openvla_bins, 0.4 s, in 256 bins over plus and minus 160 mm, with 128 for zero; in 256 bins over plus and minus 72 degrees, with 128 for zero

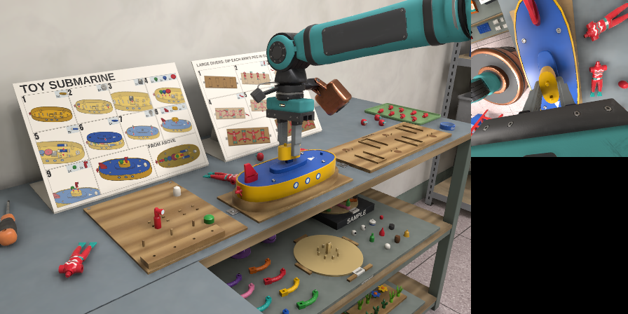R 127 -18 1005, 2 97 24, -63 -17 76, 29. Base. Camera 460, -1 -93 -38

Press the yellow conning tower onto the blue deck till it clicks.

128 130 126 132 127 129 0 128 128 128
